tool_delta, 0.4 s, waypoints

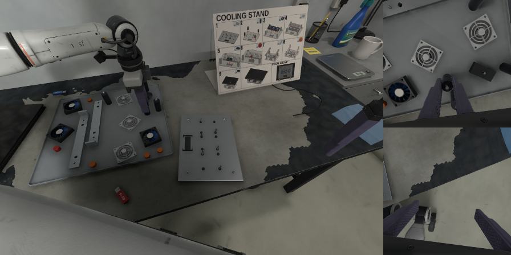R 366 301 162, 0 100 0, 97 0 -25, 128. L -175 426 440, 0 100 0, -14 0 99, 22. Base. Head 15 52. Camera 469, 0 78 62, 100 0 0

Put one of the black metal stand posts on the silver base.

L487486456500500482478 B500500500 E500500
